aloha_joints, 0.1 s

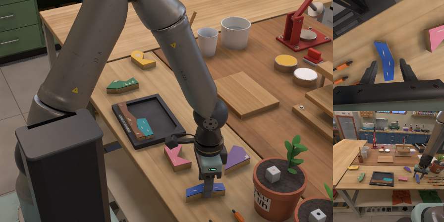R joints 78 27 -23 133 27 24 -12, -12 -358 34, 0 0 -100, 93 -36 0, 50. Torso joints 542. Base. Camera -683 117 889, 70 -38 -61, -48 -88 0
[1.359, 0.476, -0.401, 2.329, 0.470, 0.413, -0.211, 0.45, 0.542, 0.000, 0.000, 0.000]

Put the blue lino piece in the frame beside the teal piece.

[1.366, 0.481, -0.394, 2.330, 0.477, 0.406, -0.218, 0.45, 0.542, 0.000, 0.000, 0.000]
